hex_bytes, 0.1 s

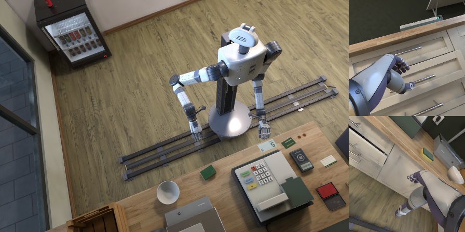R -36 1656 743, 0 100 0, 36 0 -93, 96, tips 15 -12 123, 21 106 124, 4 106 125, -13 107 122, -28 104 102. L 462 1878 771, -18 49 -85, -20 83 52, 39, tips 15 -20 124, 21 -74 125, 4 -74 125, -12 -74 122, -28 -76 109. Base. Camera 2579, -11 87 47, 99 13 0

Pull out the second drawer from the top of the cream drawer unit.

8008008008008008000008008008008008008008008008008008008008008008007BB802883800800800B557F487781A8007C580D8007DB80D800800800800800800800800800
